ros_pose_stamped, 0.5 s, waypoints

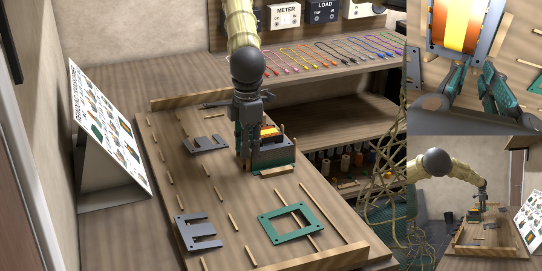R 774 -85 97, 0 0 -100, 25 97 0, 26. Camera 1353 738 728, -41 -76 -51, -86 50 -5
pose: {position: {x: 0.7740, y: -0.0849, z: 0.0972}, orientation: {x: -0.124, y: -0.992, z: -0.001, w: 0.000}}
gripper: {position: 0.0265}

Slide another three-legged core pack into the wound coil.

pose: {position: {x: 0.8189, y: -0.0610, z: 0.1422}, orientation: {x: -0.116, y: -0.992, z: 0.008, w: -0.042}}
gripper: {position: 0.0475}
